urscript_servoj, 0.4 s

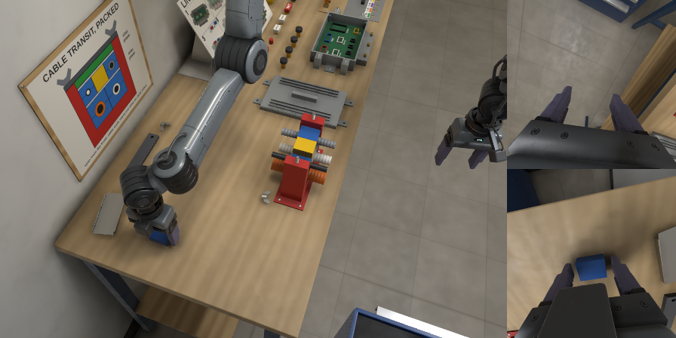R joints 15 8 59 64 40 -76 -50, 283 -623 22, 0 0 -100, -74 -67 0, 70. L joints 69 14 -103 70 -66 -13 -71, 489 81 120, 0 0 -100, -58 -81 0, 70. Torso joints 746. Base. Camera 767 -626 894, -51 27 -81, 47 88 0
servoj([0.2683, 0.1457, 1.0323, 1.1163, 0.6948, -1.3255, -0.8727]) # right
rq_move(66) # right
servoj([1.2079, 0.2497, -1.7947, 1.2168, -1.1558, -0.2200, -1.2313]) # left
rq_move(66) # left
set_torso([0.746])
set_base([0.000, 0.000, 0.0000])

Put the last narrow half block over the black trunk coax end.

servoj([0.2683, 0.1465, 1.0300, 1.1169, 0.6964, -1.3269, -0.8720]) # right
rq_move(147) # right
set_base([0.000, 0.000, -0.0004])
